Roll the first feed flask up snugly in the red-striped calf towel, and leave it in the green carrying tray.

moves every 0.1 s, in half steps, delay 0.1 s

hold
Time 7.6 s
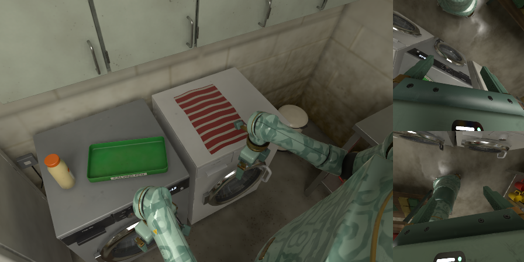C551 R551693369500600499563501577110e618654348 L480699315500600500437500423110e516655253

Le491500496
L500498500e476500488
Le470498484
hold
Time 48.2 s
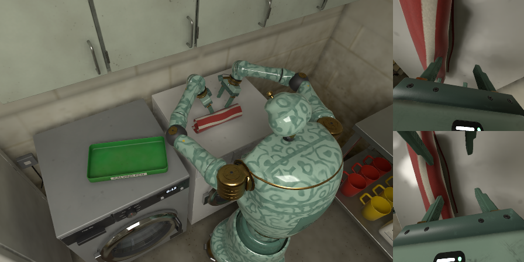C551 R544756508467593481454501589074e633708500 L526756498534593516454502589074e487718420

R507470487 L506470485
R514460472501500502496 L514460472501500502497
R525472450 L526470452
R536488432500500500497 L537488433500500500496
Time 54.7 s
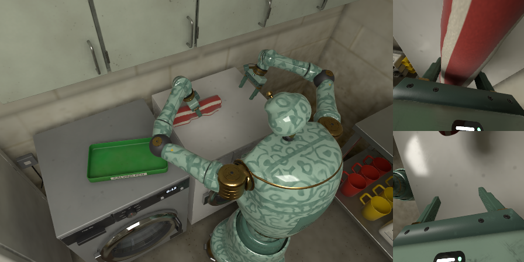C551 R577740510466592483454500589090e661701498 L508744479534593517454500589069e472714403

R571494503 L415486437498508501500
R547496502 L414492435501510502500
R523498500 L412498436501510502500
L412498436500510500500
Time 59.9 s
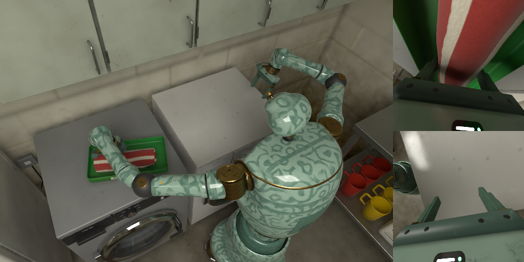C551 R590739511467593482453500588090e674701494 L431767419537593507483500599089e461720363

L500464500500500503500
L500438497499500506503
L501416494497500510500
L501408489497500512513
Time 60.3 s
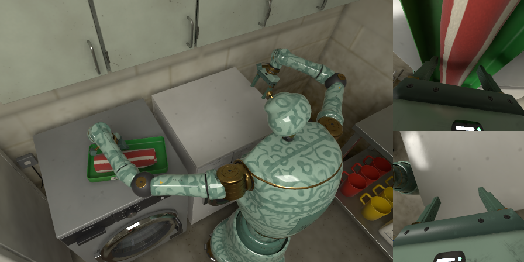C551 R590739512467593482453500588090e674701494 L430759419535593506483500599092e461716362

L499404476495500519500
L500408464496500524506
L501428466497502522500e501456462
L502454476497502515500e504468472
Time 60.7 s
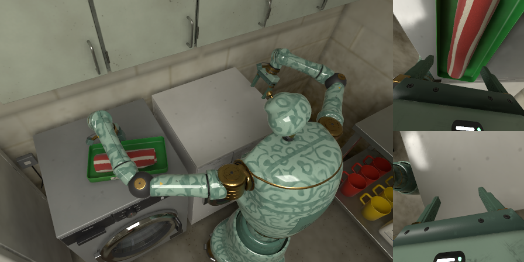C551 R590739512467593482453500588090e674701494 L430740414521598504483500599110e460707356

L501478489498500507500e503484485
hold
L499498498500500500500
hold
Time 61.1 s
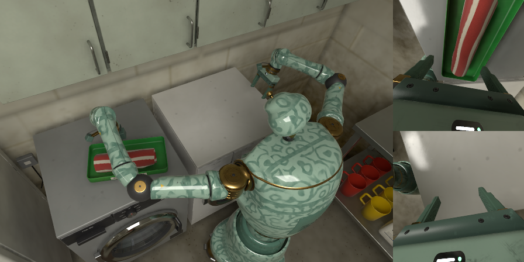C551 R590739512467593482453500588090e674701494 L430733411514599502483500599110e461703352

hold
hold
hold
hold
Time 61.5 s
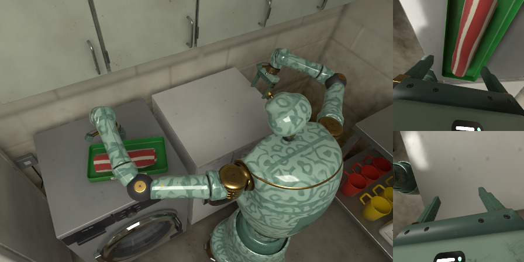C551 R590739511467593482453500588090e674701494 L430733411514599502484500599110e461703352

hold
hold
hold
hold
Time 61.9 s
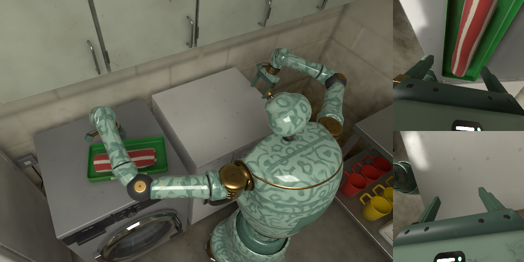C551 R590739511467593482453500588090e674701494 L430733411514599502484500599110e461703353

done
